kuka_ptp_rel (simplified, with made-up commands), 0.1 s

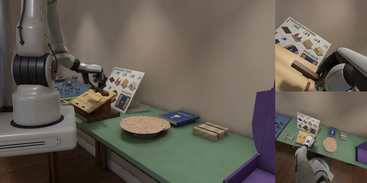R joints -78 4 141 -112 54 130, 323 428 184, 33 19 -93, 89 28 37, 10, tips 21 51 176, 33 83 178, 9 83 177, -14 61 80, -31 60 72. Torso joints 530. Base. Camera 169 -770 419, 31 93 -20, 95 -31 4

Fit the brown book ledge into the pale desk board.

PTP_REL {A1 -4.24, A2 3.68, A3 -2.08, A4 1.68, A5 3.28, A6 -0.70}
GRIP(0.0)
